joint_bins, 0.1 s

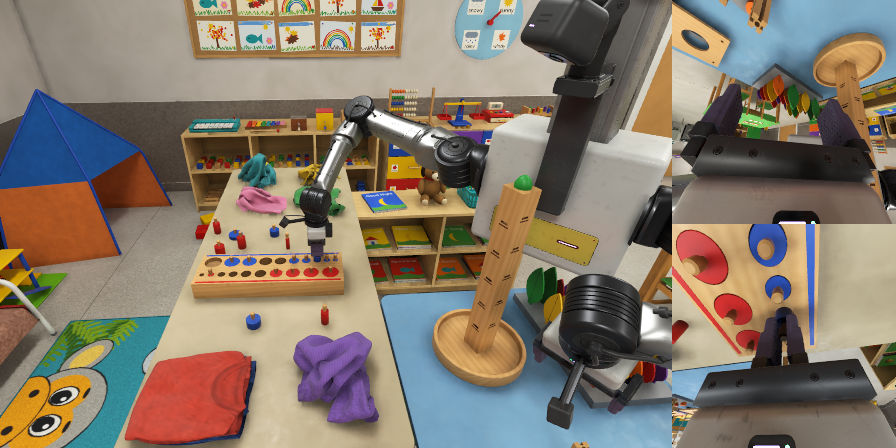R joints 61 107 -96 121 79 -57 62, 237 -550 93, 0 0 -100, -70 -71 0, 11. L joints 92 41 -87 117 115 -102 -111, 381 162 287, -40 7 -91, -18 -98 0, 94. Torso joints 297. Base. Camera 885 141 754, -63 -59 -51, -69 73 0

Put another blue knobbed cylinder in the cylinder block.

127 126 127 127 127 130 129 1 128 128 128 128 128 128 128 255 128 128 128 128
